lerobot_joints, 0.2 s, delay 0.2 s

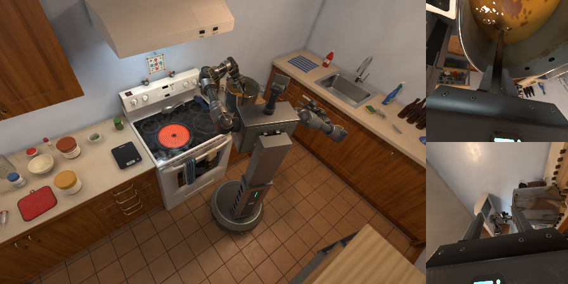R joints -38 61 21 94 15 59 -21, 418 -532 1174, 70 64 32, 29 16 -95, 60. L joints 107 11 -96 82 -60 37 30, 530 -36 1225, -21 -51 -84, 63 -72 28, 21. Torso joints 865. Base. Camera -791 603 2302, 60 -20 -78, -22 -97 7
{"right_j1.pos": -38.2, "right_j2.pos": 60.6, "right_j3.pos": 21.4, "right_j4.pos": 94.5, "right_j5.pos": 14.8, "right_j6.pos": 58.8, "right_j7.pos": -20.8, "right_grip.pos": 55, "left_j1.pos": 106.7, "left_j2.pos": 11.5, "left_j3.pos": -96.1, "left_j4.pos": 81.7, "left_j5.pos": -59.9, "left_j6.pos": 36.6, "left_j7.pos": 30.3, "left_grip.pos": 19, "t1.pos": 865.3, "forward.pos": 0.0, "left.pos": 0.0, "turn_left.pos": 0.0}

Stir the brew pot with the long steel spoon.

{"right_j1.pos": -38.5, "right_j2.pos": 60.6, "right_j3.pos": 21.6, "right_j4.pos": 94.8, "right_j5.pos": 14.8, "right_j6.pos": 58.6, "right_j7.pos": -20.9, "right_grip.pos": 55, "left_j1.pos": 106.0, "left_j2.pos": 9.9, "left_j3.pos": -98.9, "left_j4.pos": 77.2, "left_j5.pos": -54.9, "left_j6.pos": 26.4, "left_j7.pos": 23.3, "left_grip.pos": 0, "t1.pos": 865.5, "forward.pos": 0.0, "left.pos": 0.0, "turn_left.pos": 0.0}
